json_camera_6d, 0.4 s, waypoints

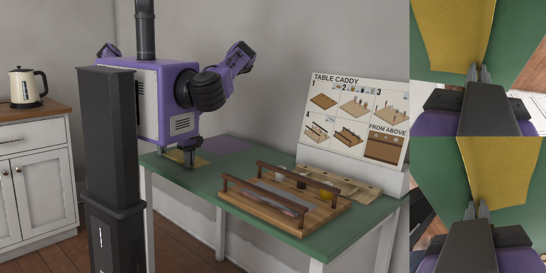R -66 118 1490, -1 96 29, 75 -19 64, 12. L -200 74 1631, -1 96 29, -75 18 -64, 11. Base. Camera 567, 1 -96 -29
{"right": {"position": [-0.066, 0.118, 1.490], "rotation": [-0.667, -0.225, 0.710, 0.745, -0.186, 0.640], "gripper": 0.012}, "left": {"position": [-0.200, 0.074, 1.631], "rotation": [0.664, 0.222, -0.715, -0.748, 0.183, -0.638], "gripper": 0.011}, "base": [0.000, 0.000, 0.000]}

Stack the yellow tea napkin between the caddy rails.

{"right": {"position": [-0.079, 0.122, 1.480], "rotation": [-0.667, -0.226, 0.710, 0.745, -0.186, 0.641], "gripper": 0.024}, "left": {"position": [-0.213, 0.078, 1.620], "rotation": [0.670, 0.220, -0.709, -0.742, 0.185, -0.644], "gripper": 0.024}, "base": [0.000, 0.000, 0.000]}
